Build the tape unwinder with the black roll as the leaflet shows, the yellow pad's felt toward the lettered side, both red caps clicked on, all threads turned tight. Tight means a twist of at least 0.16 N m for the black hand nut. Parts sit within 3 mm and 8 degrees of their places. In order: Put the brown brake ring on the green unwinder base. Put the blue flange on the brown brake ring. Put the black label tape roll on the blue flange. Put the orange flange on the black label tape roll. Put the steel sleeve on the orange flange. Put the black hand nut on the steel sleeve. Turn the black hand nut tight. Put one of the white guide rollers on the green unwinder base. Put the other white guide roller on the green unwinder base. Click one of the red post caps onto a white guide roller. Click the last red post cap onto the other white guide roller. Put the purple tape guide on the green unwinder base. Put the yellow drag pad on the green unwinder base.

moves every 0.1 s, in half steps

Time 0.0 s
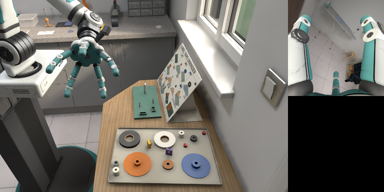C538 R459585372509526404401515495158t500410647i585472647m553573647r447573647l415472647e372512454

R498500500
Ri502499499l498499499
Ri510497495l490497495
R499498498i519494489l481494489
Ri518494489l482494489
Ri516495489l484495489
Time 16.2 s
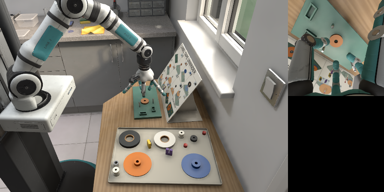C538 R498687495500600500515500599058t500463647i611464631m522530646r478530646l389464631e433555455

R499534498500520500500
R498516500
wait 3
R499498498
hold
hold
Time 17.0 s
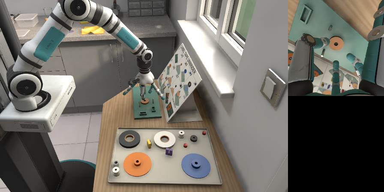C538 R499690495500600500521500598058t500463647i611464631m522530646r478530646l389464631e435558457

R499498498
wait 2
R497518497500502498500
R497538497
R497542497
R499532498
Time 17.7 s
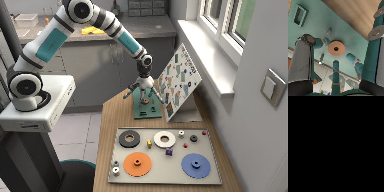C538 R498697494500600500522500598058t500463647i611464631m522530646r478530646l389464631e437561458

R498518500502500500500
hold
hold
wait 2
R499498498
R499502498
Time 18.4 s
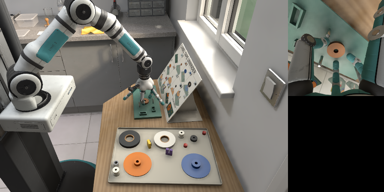C538 R498700494500600500522500598058t500463647i611464631m522530646r478530646l389464631e438562458

R499506498
R499510498
R499510498
R498510500
R499498498
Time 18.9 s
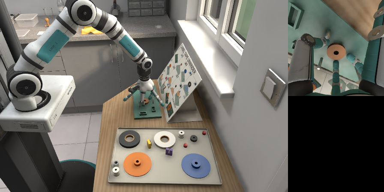C538 R498701494500600500522500598058t500462646i611464631m522530646r478530646l389464631e439563459

Rr500501501
hold
R496498499
hold
Rr500501500
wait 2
R498500500
hold
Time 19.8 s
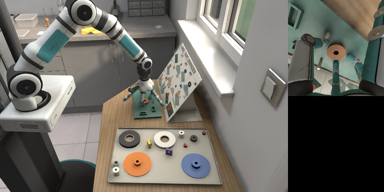C538 R498701494500600500522500598058t500462646i611464631m522530646r478530646l389464631e439563459

hold
Rt500503500m499498500r502498500
Rt500505500m498496500r503497500
R499500498
Rt500505500m498497500r502496500
Rt500505500m497497500r502496500
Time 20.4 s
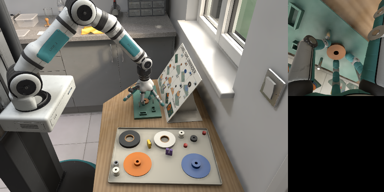C538 R498701494500600500522500598049t500468646i611464631m520527646r481527646l389464631e439563459

Rm497497500r502496500
Rt500505500m497497500r503497500
Rt500501500m501500500r500501500
Rt500505498i501500499m498497499r502497499l499500499
Rt500509496i498501502m495494497r505494497l502501502
Rt500512495i495502505m493491496r506491496l506502505
Ri493502506r506492496l507502506
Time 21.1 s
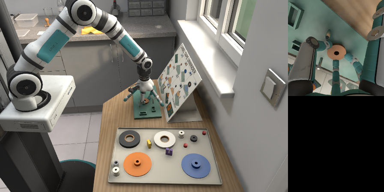C538 R498701494500600500522500598043t500472646i608465634m518525646r482524646l392465634e439563459

R499488498i493502506m493491496r506492496l507502506
R499468498i494502505l506502505
R498442500r507492496
R498420501i497501502
R498406508
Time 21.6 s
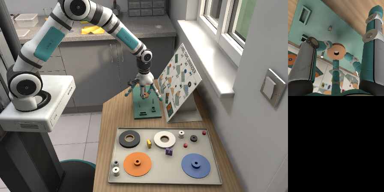C538 R498688495500600501522499598042t500472646i599468640m518525646r482524646l400468640e435558456

R500396516498504500500
R499402539498508500500
R498422569500512500500
R498454584500514502500
R500486578500514502500
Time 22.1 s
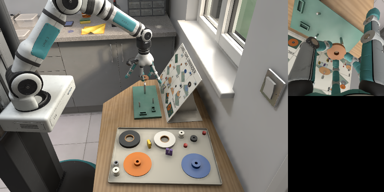C538 R498669510500600499531501595042t500472646i597469642m518525646r482524646l401468640e427553458

R499514553500510500500
R498532524
R497530503
R499514498
R499502498
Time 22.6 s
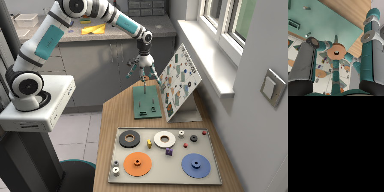C538 R498675515500600500534500594042t500472646i597469642m518525646r482524646l401468640e430557463

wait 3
R497498495
R497500495
R499506498
R499510498
R499510498
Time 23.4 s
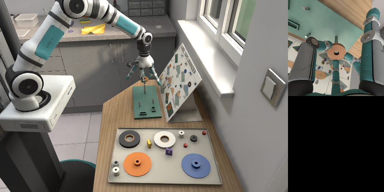C538 R498677515500600499534500594042t500472646i597469642m518525646r482524646l401468640e431558463

R499508498
R498508500
R498508500
R498510500
R497510497
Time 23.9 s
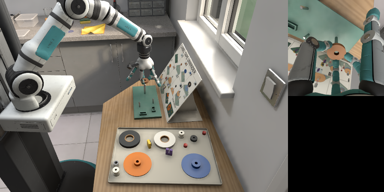C538 R498680515500600500534500594042t500472646i597469642m518525646r482524646l401468640e431559464

R497510497
R499508498m493492496r508493497
R499510498
R499510498
R498508500
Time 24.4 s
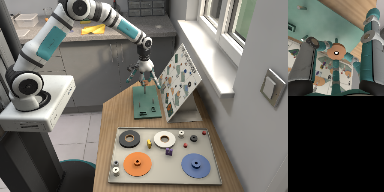C538 R498683515500600500534500594042t500472646i597469642m518525646r483524647l401468640e432561464

R498508500
R499510498
R499510498
R499508498
hold
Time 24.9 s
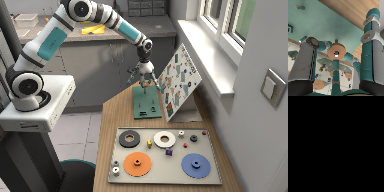C538 R498686515500600500534500594042t500472646i597469642m518525646r483524647l401468640e433562465

hold
hold
R498518500
R498540500
R498554500
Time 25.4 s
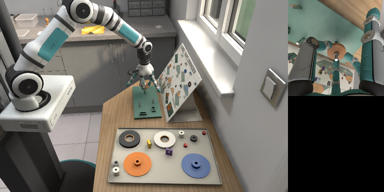C538 R498690515500600499534501594042t500472646i597469642m518525646r483524647l401468640e435564466

R499552498
R497546497
R497534497
R499518498
R498504500
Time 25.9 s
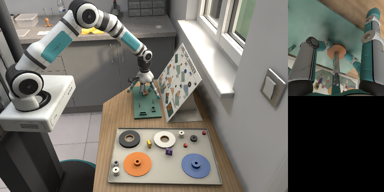C538 R498701515500600499534500594042t500472646i597469642m518524646r483524646l401468640e438570469

hold
hold
Rt500508497i502499499m494494497r505494497l500500499
Rt500503499i501500500m498498499r502498499
Rt500499500m500501500r500501500
Ri499500501r500501500
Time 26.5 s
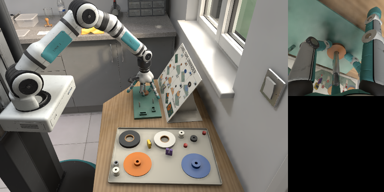C538 R498701515500600500534500594044t500470647i597469642m518525646r482524646l405469643e438570469

Rm501501500r500501500l496499498
Rt500499499m501501500r499501500
Rt500497499i502500499m502503500r498504500l495498497
Rt500495500m503505500r497505500l497499498
Ri501500499m503505500r496506500
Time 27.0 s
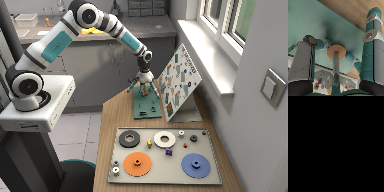C538 R498701515500600500534500594049t500467646i598468641m520527646r481526646l400468640e438570469

R499498498t500498500m503505500
R499494498r497504501
R499476498m502502501
R499450498i505498496m500499501r500500501l496499497
R498422500t500499501i510497493m498497501r501498500l492497493
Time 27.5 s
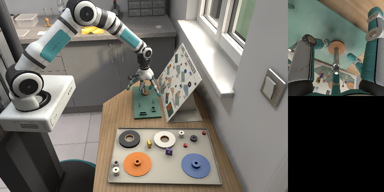C538 R498695515500600500534500594058t500465646i600468640m523531647r478531647l399467639e437567468

R501406496i512496491
R508400475503500497500i510497492r501498500l494498495
R519408449506500493500i506498495l495498496
R529432421510500484500
R539460400512500476500i502499498l491497492
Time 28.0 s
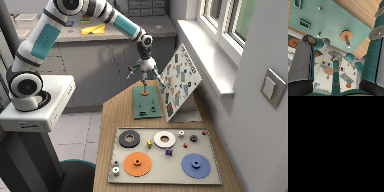C538 R504673503509599505533492594055t500464647i612464630m521528647r479529647l393465635e429553456

R543482389513502472500l493498494
R544492387511502470500l496499496
R543496389508502469500l498500498
R543498389504502468500l499500499
R544502387501502471500
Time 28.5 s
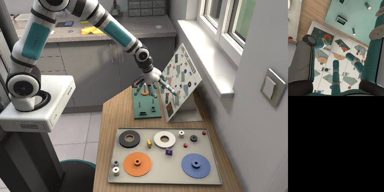C538 R517672474535593513530476592055t500464647i613464629m521528647r479529647l387464629e424545441

R544504387497502477500
R546506388494502484500
R547506390490502489500
R548506388488504497500
R546508388489504503500
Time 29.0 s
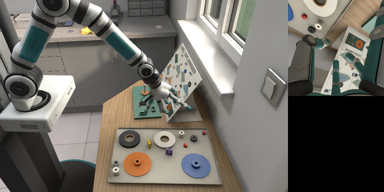C538 R530674444544590506530479593055t500464647i613464629m521528647r479529647l387464629e429546432

R548510388489504512500
R548510388489504518500
R550510389492502525500
R549512390493502527500
R547514392495502530500
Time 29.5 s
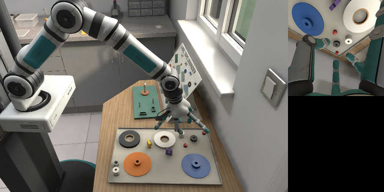C538 R542677415525597499534493594055t500464647i613464629m521528647r479529647l387464629e442556421

R546516396499502531500
R542520403501500529500
R538526412500500525500
R533534424502500519500
R528540437501500513500
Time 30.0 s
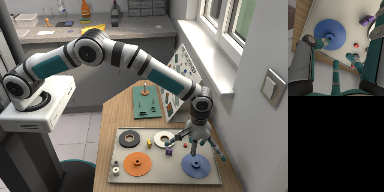C538 R552685391502600500535500594055t500464647i613464629m521528647r479529647l387464629e458579410

R516546459501500506500
R507542481
R501526496
hold
hold
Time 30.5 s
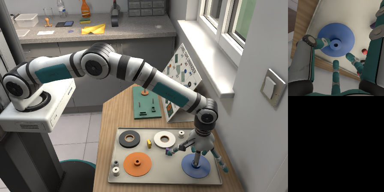C538 R554693387500600500535500594055t500464647i613464629m521528647r479529647l387464629e462590407

R498498500
hold
hold
hold
R498498501
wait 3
R498522500t500501500m499499500r501499500
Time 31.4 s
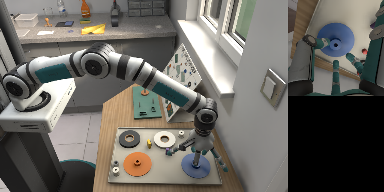C538 R554693388500600500535500594055t500464647i613464629m521528647r479529647l387464629e462590407

R498546500t500505499m497496499r503497499l501500501
R496552499t500502500m499498500r501499500l500499500
R498540500t500503499m498498499r502498499l501500500
R498520500t500500501m500501500r500499500l500500499
R498506500t500500501m500501500l500500499
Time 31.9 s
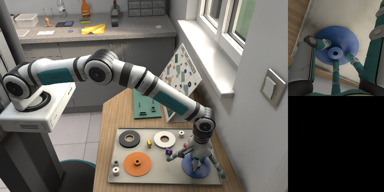C538 R554703388500600500535500594048t500468646i613464629m519526646r481527646l388464630e464596407

Rt500499500m501500500l499500499
Rl500500501
R498498500t500503499m500499500r501499500l499500500
Rt500505500m497497500r503497500
hold
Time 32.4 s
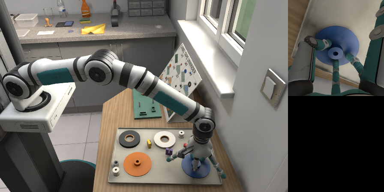C538 R554703388500600500535500594046t500470646i613464629m519525646r481526646l387463629e464596407

Rt500504500m497496500r503496500
Rt500505500m497496500r503496500
Rt500505500m498496500r503496500
Rt500505500m497496500r503496500
Rt500499500m497496500r500499500
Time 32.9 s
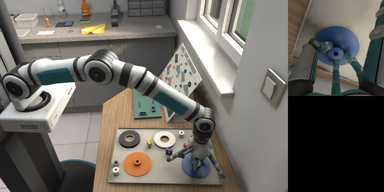C538 R554703388500600500535500594034t500475647i613464629m515520647r485521647l388464630e464596407

Rt500505498m498497498r502497498l499500499
Rt500513494i498501502m494492495r506491495l502501502
Rt500520489i494502505m491488491r510486491l505502504
Rt500516492i493502506m493490494r508489494l507502506
R498494500t500514492i494502505l507502506
R498474500t500514493i494502505l505501504
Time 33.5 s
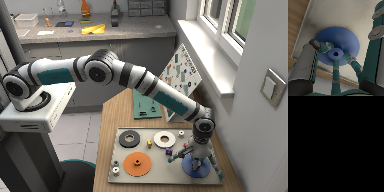C538 R554703388500600500535500594032t500477646i606466635m514520646r485520646l396466637e464596407

R498450501i494502505
R491426512i494502504l503501502
R483412527t500515492m493488494r508488493
R472410549t500517491m492487493r510486492
R460420571t500519489i496501502m491485491r511485491
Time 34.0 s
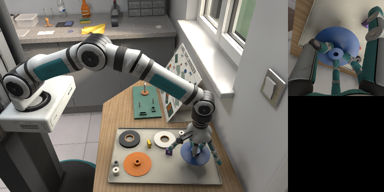C538 R551685393501600500535500594031t500477646i599468640m514520646r486520646l402468642e459581410

R452440589t500520489i494502503m490485491r511484491
R445458598i494502503
R442474603i494502503
R442482605
R444488606
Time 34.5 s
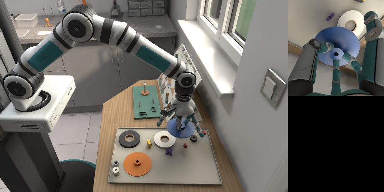C538 R537675419501600499535500594031t500477646i591470644m514519646r486520646l403468642e448562422

R445488606
R445488606
R447488607
R449490607i498500501
R451490608
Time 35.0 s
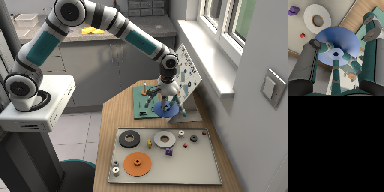C538 R523673448500600499535501594031t500477646i590471645m514519646r486520646l403468642e439554434

R453488608502498500500
R453488608
R455488609
R455490610
R457492611
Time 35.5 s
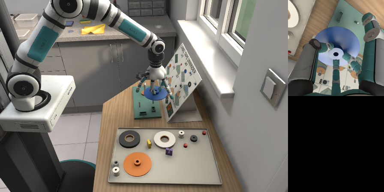C538 R512670478500600500534500594031t500477646i589471645m514519646r486520646l403468642e432551446

R459492611
R459496611
R457500609
R460508599
R467518585
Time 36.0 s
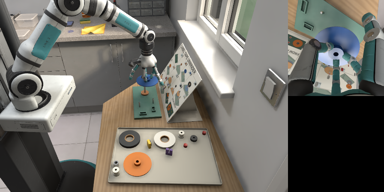C538 R501671507500600499534500594031t500477646i589471645m514519646r486520646l403468642e429554458

R479532554
R490536526
R496522507
hold
hold
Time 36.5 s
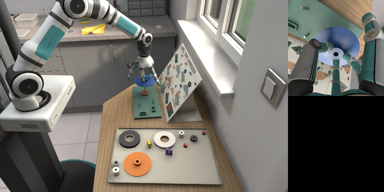C538 R498677516500600500534500594031t500477646i589471645m514519646r486520646l403468642e431558463

hold
R499498498
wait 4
R499498496
hold
R497500495
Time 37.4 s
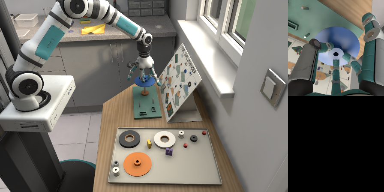C538 R498678515500600500534500594031t500477646i589471645m514519646r486520646l403468642e431558463

R497504497
R499508498
R499508498
R499508498m491485491r510483490
R497510497
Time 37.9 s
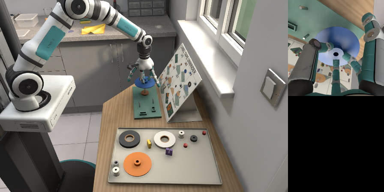C538 R498680515500600500534500594031t500477646i589471645m514519646r486520646l403468642e431559463

R498510500
R498508500
R499508498
R499508498
R499510498
